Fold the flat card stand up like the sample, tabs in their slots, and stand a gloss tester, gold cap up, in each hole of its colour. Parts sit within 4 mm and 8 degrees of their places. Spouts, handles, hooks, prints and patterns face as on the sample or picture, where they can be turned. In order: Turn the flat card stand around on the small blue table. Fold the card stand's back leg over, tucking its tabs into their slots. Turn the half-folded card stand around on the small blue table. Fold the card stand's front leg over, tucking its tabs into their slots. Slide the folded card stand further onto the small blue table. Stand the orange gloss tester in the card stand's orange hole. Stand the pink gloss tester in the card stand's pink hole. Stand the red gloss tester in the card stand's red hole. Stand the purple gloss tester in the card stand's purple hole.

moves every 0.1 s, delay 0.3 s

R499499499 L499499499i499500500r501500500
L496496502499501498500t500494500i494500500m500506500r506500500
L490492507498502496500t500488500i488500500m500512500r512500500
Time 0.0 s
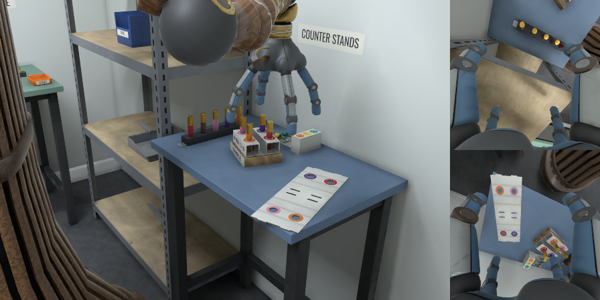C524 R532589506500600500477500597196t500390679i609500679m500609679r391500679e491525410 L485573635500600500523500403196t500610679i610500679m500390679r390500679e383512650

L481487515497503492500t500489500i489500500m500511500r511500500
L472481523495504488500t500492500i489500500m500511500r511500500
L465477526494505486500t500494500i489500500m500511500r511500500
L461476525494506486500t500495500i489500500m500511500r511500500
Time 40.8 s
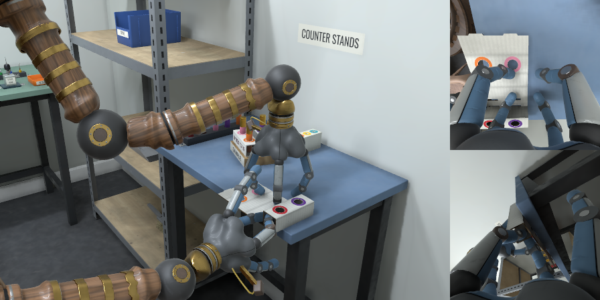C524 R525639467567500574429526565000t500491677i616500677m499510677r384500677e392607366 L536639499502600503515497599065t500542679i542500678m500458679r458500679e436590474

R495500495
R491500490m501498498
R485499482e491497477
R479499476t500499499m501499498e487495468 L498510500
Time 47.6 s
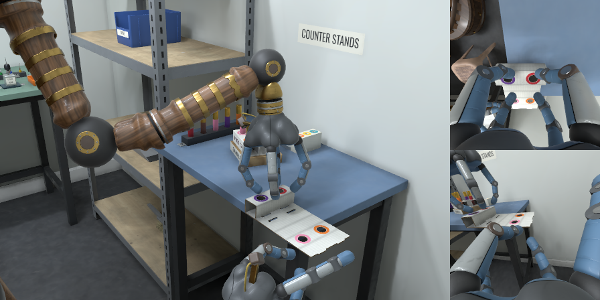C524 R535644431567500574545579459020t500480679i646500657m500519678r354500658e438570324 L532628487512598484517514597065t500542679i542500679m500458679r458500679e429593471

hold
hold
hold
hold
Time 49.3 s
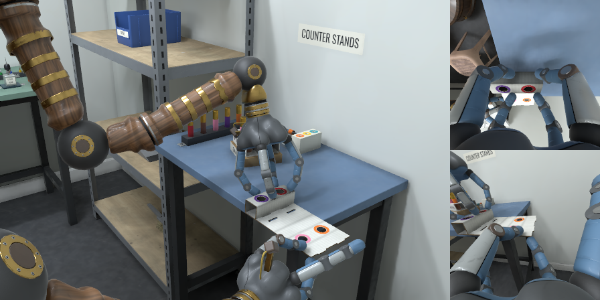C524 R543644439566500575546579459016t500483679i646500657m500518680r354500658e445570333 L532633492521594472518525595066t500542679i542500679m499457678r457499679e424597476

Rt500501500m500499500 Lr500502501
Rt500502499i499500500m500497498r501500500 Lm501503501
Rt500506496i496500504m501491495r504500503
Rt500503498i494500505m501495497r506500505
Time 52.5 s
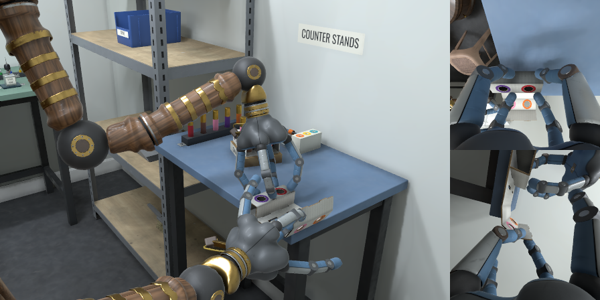C524 R538629449567500574533411470005t500489678i618500676m495514679r382500676e420587332 L532632492522593471519526595065t500542679i542500679m500458679r458500679e424597476

R497507504494500493500t498518488i498500501r502500501
R497507503494500494500t498517488i496500502r504500502
R497506502495500495500t498516489i496500502m505466474 Lr499503501
R497505501497500497500t498515489m504466473r502500501
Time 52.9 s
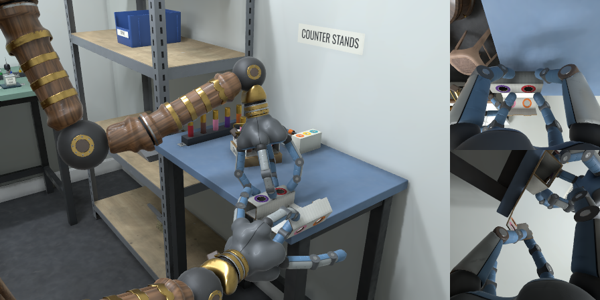C524 R537631451567500575516402485000t500492676i621500675m499511679r379500675e419590335 L532633492521593471519526595065t500542679i542500679m500457679r458500679e424597476

R498503501t498515490r502500501
Rt498515490
R499502500500499500500t498514491i499500500
Rt498514490
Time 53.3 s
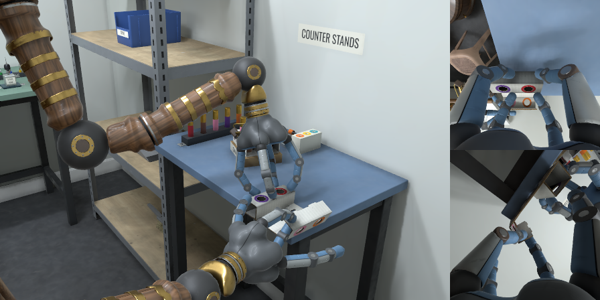C524 R536633452567500574508401492000t500494675i617500677m500511678r383500676e417591337 L532633492521593470519526595065t500542679i542500679m500457679r458500679e424597476

Rt498514490m504465472
R498501500499500500500t498514490 Lm502504500
R497500502495500495500t498514491
R496498504491500490500t498514491
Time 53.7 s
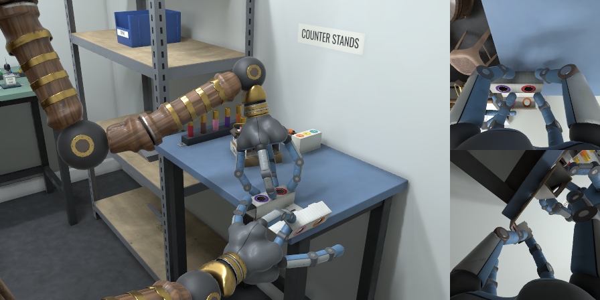C524 R536633452567500574507401493000t500494675i615500677m500511678r384500677e417591337 L532633492521593471519526595065t500542679i542500679m500457679r458500679e424597476

R494496507487500485500t498514491
R492494509483500481500t498514491
R492494510482500479500t498514491
R492496510482500479500t498514491m503465472
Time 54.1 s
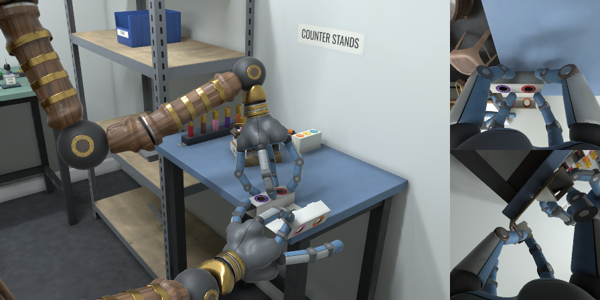C524 R535633453567500574500400500000t500494676i615500677m500511678r384500677e415593338 L532633492521593470519526595065t500542679i542500679m500458679r458500679e424597476

R491497510481500479500t498512492m503467474 Lm503504500
R492499510481500479500t498513491m503466473
R492500510481499479500t498514490m503465471
R492501510481499479500t498512492i499500500m504467474r501500500
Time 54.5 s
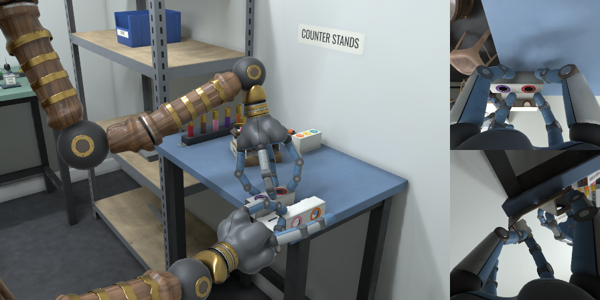C524 R532631457568500574471408527000t500493676i615500677m500510678r384500677e409597343 L532633492521593470519526595065t500542679i542500679m500457679r458500679e424597476

R493502509481500479500t498513492m504466473 Lr500504501
R493503508482500479500t498514491m504465471
R494504508482499479500t498514491i501500500
R494506508481499479500t498514491r499500500
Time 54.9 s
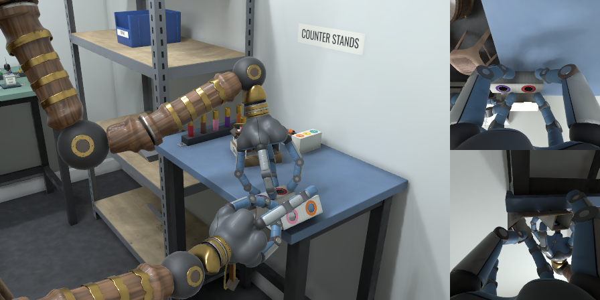C524 R529631461568500573446433551000t500493676i615500677m500510678r385500677e404600347 L532633492521593470519526595065t500542679i542500679m500458679r458500679e424597476

R494506507481500479500t498512492m504467473
R495507507481500480500t498508495i499500501m504471478r501500500
R496507505483499482500t498506497m504474481 L498510502
R497506504485499485500t498506497
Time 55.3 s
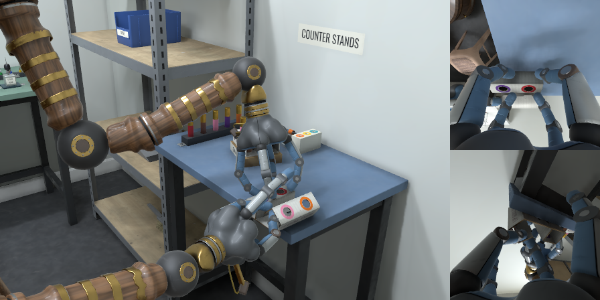C524 R527633465568500573430470565000t500493676i616500677m500510678r385500677e399603354 L532633492521593470519526595065t500542679i542500679m500458679r458500679e424597476

R498505503488499488500t498508496m504473480r499500500
R498504503491500491500t498510494i500500499m504470477
R498503503494500493500t498513492m504467474
R498502502496499496500t498515490i501500499m504465471
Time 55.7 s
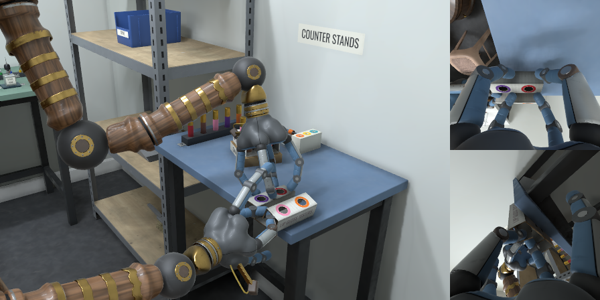C524 R526636467568500573427507568000t500492677i615500678m499510678r386500677e396605359 L532633492522593471519526595065t500542679i542500679m500458679r458500679e424597476

R498501502498499498500t498515490
Rt498515490
Rt498514490
Rt498514490
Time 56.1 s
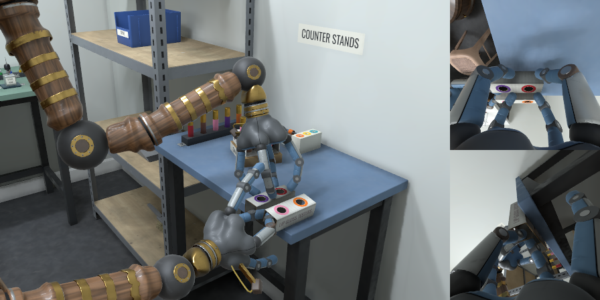C524 R525637467568500573428522566000t500492677i615500677m499509678r385500677e395605361 L532633492522593470519526595065t500542679i542500679m500458679r458500679e424597476

Rt498515490
Rt498515491
Rt498515491
R498500503496500496500t498515491
R497500504492500491500t498515491
R497500504493500492500t498515491m505466471
R497499504495500495500t498514491
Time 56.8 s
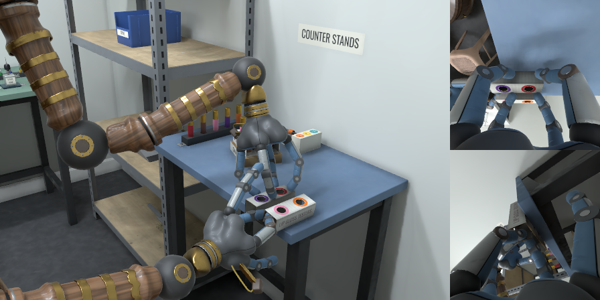C524 R525638467568500573429523566000t500492676i615500677m499509678r385500677e395605361 L532633492522593470519526595065t500542679i542500679m500458679r458500679e424597476

R498499503t498514491 Lm502503501
R499499503t498514491
R499500503500499499500t498514491
R499502502t498514491 Lm502502501
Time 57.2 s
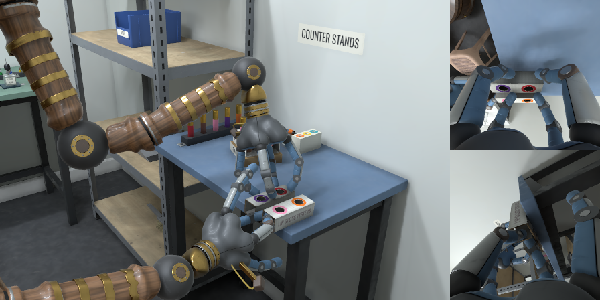C524 R525638468568500573432536564000t500492677i615500677m499509678r385500677e393606363 L532633492522593470519526595065t500542679i542500679m500458678r458500679e424597476

R499503502t498514491
R499504502t498514491
Rt498514491
Rt498515491 Lr500503501
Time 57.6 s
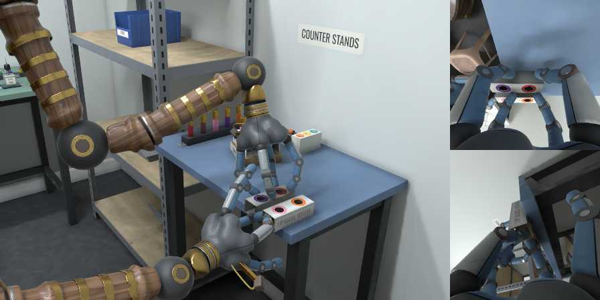C524 R525639468568499573432537563000t500492677i615500677m499509678r385500677e393606364 L532632492521593470519526595064t500542679i542500679m500459679r458500679e424597476

Rt498515491 Lm502501501
Rt498515491
Rt498512493m503471478
R498501501t499505497m502488492
R498499500500500500500t500499500m500501500
Rt500499500m500501500 Lm502501501
R498499500
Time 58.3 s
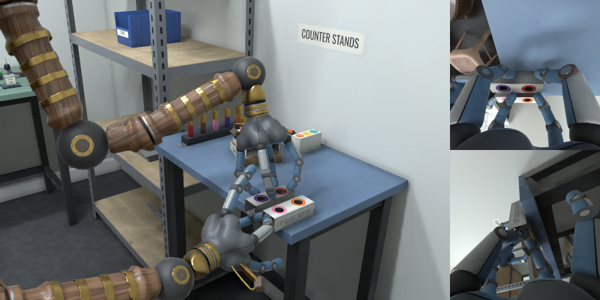C524 R525639468568499573432537563000t500492677i615500677m499509677r385500677e393606364 L532632492521593470519526595064t500542679i542500679m500458679r457500679e424597476

hold
R498499499i502500499m500501499r498500499
R494499496 Lm501501501
R490499491t500500499
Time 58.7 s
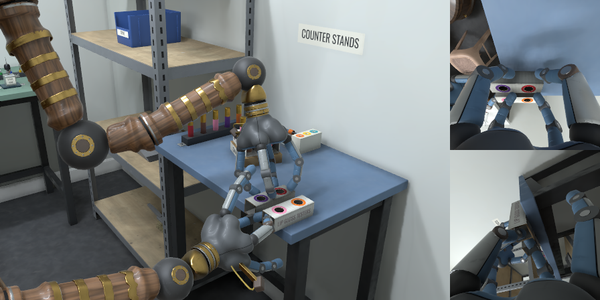C524 R524639467568499573432538563001t500490677i615500677m499511678r385500677e392606364 L532632492521593470519526595065t500542679i542500679m500458679r458500679e424597476

R485499483e492497477
R480500476t500498499i502500499m500502500r498500499e488495469
R476501473t500490501i515500492m501509501r485500492e483495470
R475501475t500484502i520500489m501515501r483500490 L499509501r500504500
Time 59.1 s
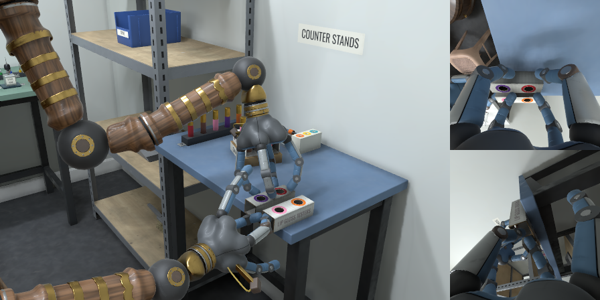C524 R522639466568499573432537563003t500489677i616500676m499512677r383500677e390606361 L532632492521593470519526595065t500542679i542500679m500458679r458500679e424597476

R481501481t500485502i516500490m501515501r484500490 L499503501
R488500489i514500490m500511501r486500490 L499496499503500502500m501500501e505496494
R494500495i510500492r489500492 L502487489509500506500r501504500
Ri507500494r492500493 L505478476515500510500r501500500
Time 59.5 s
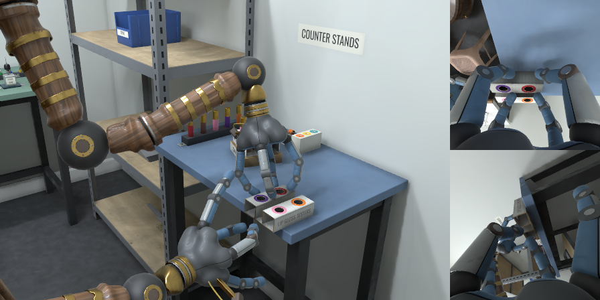C524 R512639455569500573432537564020t500480678i630500670m500519678r372500670e383604349 L532632492521593470519526595065t500542679i542500679m500458679r457500679e424597476

Rt500499500i504500497r495500496 L506480471517501512500m499500499r500497500
L505488473516501511500
L504494481512501508500r500498500
L502496489507500505500r500499500
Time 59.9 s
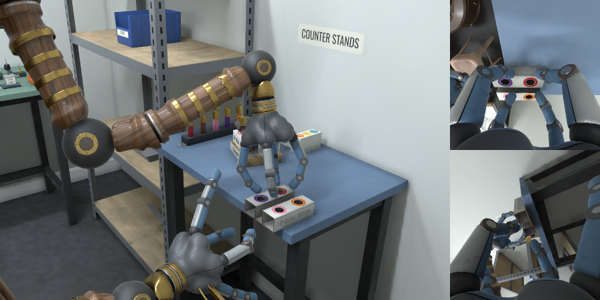C524 R509639451568500573432537563039t500471679i643500659m500530679r357500660e380603345 L533628487513597481517516597065t500542679i542500679m501458680r458504679e429593471

L501497496503500502500
hold
L499500501500500500500
hold
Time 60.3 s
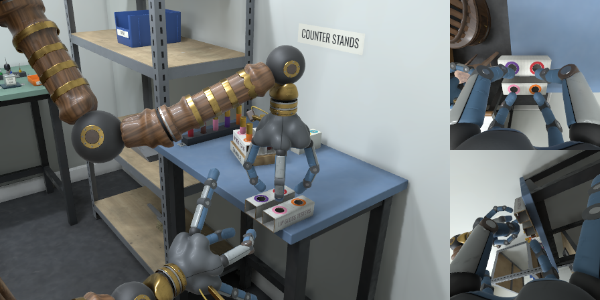C524 R509639451568499573432537563040t500470679i646500658m500530679r354500657e380603345 L534624479501600499517501599065t500542679i542500679m500458679r458500679e436587465

L499500500
hold
L498503500
L498511501
L498517501e497502500
L499516501
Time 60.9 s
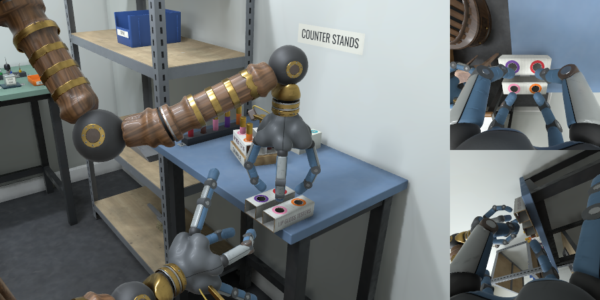C524 R509639451568499573432537563040t500470679i646500658m500530679r354500657e380603345 L534624479500600500517500599065t500542679i542500679m500458679r458500679e436587465

L500511503
L503505509
L506501516
L509500523
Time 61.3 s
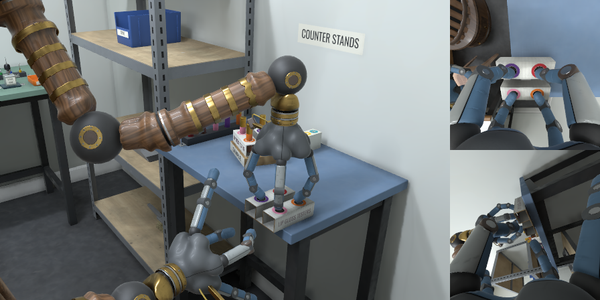C524 R509639451568499573432537563040t500470679i646500658m500530679r354500657e380603345 L534630479500600500517500599065t500542679i542500679m500458679r458500679e435588465

L511500526
L511500527
L510499524
L507499517i500500499
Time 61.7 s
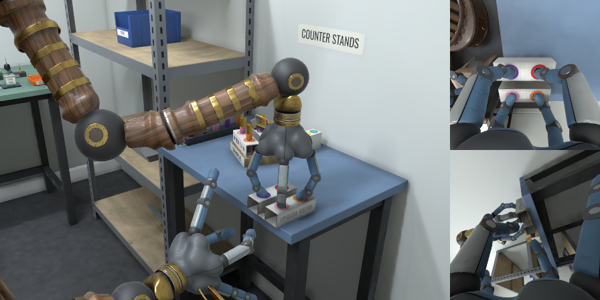C524 R509639451568499573432537563040t500470679i646500658m500530679r354500657e380603346 L537632485500600500517500599065t500542679i542500679m500458679r458500679e438587468

L503495510
L500486504e507494497
L497474504500498500500e507492495
R499499500 L492462510500493500500e508492495
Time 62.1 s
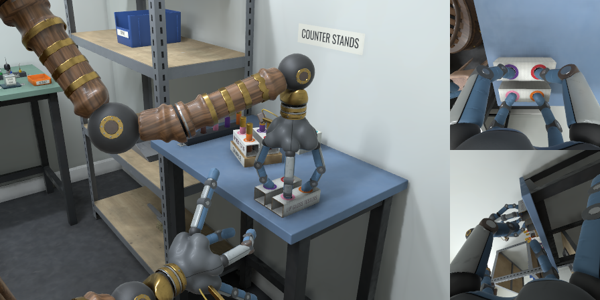C524 R509639451568499573432537563040t500470679i646500658m500530679r354500657e380603346 L542632494500600500517500599065t500542679i543500679m500458679r458500679e443585471

L487457519500487500500t500495500i496500501m500505500r506500500e510487486
L482462526500483500500t500489500i490500501m500511500r511500500e512479473
L480469530500480500500t500488500i488500500m500512500r513500500e514474468
L480474537501478500500t500498499i497500499m500502499r503500499e517472473
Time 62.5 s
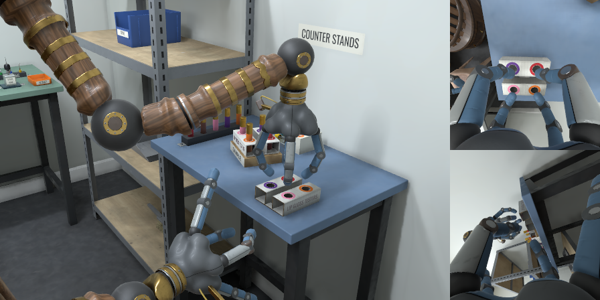C524 R509639451568499573432537563040t500470679i646500658m500530679r354500657e380603346 L541621498500600500512500599065t500542679i542500678m500458679r458500679e445583470

L481478545501477500500t500493497i489500495m500511496r511500495e522468480
L485486552500477500500t500497500i497500500m500502500r503500500e528463488
L490494556501478501500m500502501r502500501e534459496
L493498558501479501500i500500502m500500502e537456503
